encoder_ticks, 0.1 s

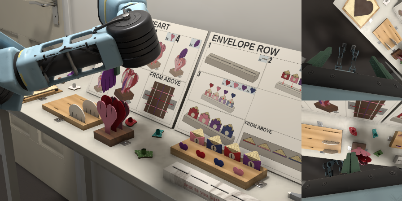R joints -2 108 48 112 109 -96 43, 428 -410 978, -1 0 -100, -13 -99 0, 1. L joints 157 15 -85 87 -56 104 -102, 431 25 1129, 0 0 -100, 0 -100 0, 110. Torso joints 323. Base. Camera -748 -886 1400, 88 28 -38, 30 -95 -1
2031,3273,2596,3327,3283,955,2536,1,3839,2217,1082,3040,1410,3232,890,110,323,0,0,2048

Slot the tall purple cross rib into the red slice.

2070,3221,2583,3339,3270,909,2617,0,3839,2217,1081,3039,1410,3232,890,110,323,0,0,2048
